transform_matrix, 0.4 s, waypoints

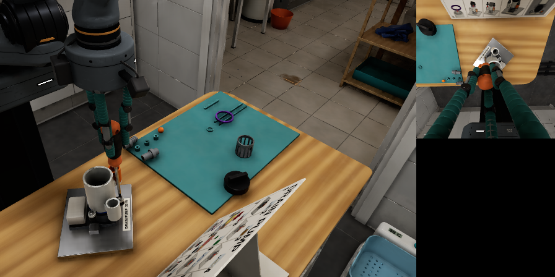R 454 81 234, 1 -1 -100, 67 -74 1, 31. Base. Camera 880 -180 672, -47 60 -65, 74 67 8
matrix: 0.739 0.674 0.012 0.454 0.674 -0.739 -0.005 0.081 0.006 0.012 -1.000 0.234; gripper: 0.031
base: 0.000 0.000 0.000

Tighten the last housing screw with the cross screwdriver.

matrix: 0.951 0.310 0.006 0.454 0.310 -0.951 -0.014 0.081 0.001 0.015 -1.000 0.233; gripper: 0.018
base: 0.000 -0.001 0.000
